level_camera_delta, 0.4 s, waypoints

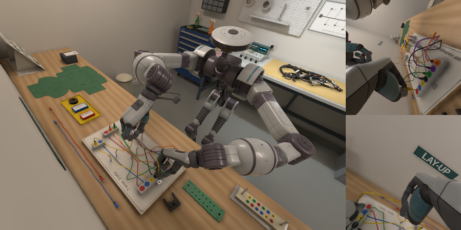R -101 495 398, -10 99 -10, -68 -14 -72, 0, tips 23 50 134, 28 64 136, 9 56 78. L 11 633 320, -52 77 -38, 72 15 -68, 0, tips 21 -46 153, 25 -66 155, 9 -56 79. Base. Camera 777, 7 67 74, 99 -11 0

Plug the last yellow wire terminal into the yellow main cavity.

R500526499500500500501t505522486i504480486m500500500 L483534516500500497500t503484495i502516494m500500500 B500500500
